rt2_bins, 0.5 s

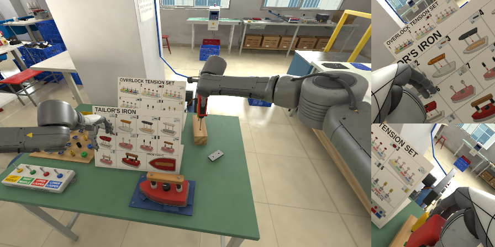R 826 28 256, -1 0 -100, 99 17 -1, 35, tips 14 24 134, 27 75 135, 7 75 135, -11 46 60. L 569 421 202, 0 0 -100, -100 0 0, 75, tips 11 -6 134, 26 -96 135, 7 -97 135, -11 -44 71. Base. Head 8 40. Camera 142 15 693, 75 10 -65, 14 -99 0

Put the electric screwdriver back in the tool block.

0 128 128 88 128 128 128 205 128 128 128 128 128 128 128 128 128 128 128 128 128 128 128 128 128 128 72 128 128 128 128 128 128 128 128 128 128 128 128 128 128 128 128 128
